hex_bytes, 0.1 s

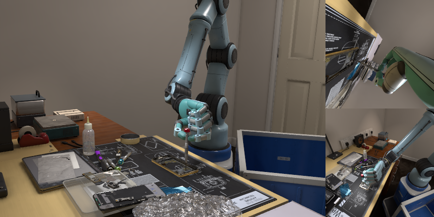R 70 254 808, -43 23 -88, 90 5 -43, 0, tips 21 45 128, 22 65 129, 8 53 75, -12 51 66, -26 49 60. Camera 361, 0 21 98, 100 -2 0

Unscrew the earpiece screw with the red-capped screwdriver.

7FA7F58038E2807843FFF800800800800800800800800800800800800800800800
